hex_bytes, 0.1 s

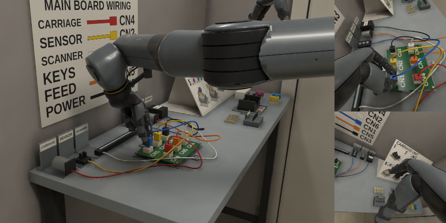R 276 69 935, 0 100 0, -65 0 76, 96, tips 17 -13 122, 29 106 123, 6 107 125, -18 107 121. L -46 330 794, 30 92 -24, -13 -21 -97, 0, tips 17 -36 123, 24 -58 124, 6 -45 63, -14 -43 56. Base. Camera 378, 1 31 95, 100 -3 0

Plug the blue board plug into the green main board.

8008008008008008000008008008008008008008008008008008008007F87FA81B800800800FFF800800800800800800800800800800800800800800800
